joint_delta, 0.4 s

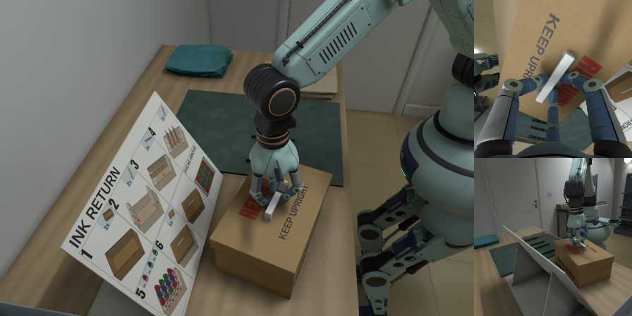R joints -35 34 87 0 57 49, 431 322 146, -9 2 -100, 96 -26 -9, 22, tips 0 -18 147, 18 10 147, -17 10 147. Torso joints 297. Base. Camera 418 824 732, 13 -71 -69, -98 -17 -1

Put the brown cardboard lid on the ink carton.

R499496500498503503478t500510495i489493494m510493494
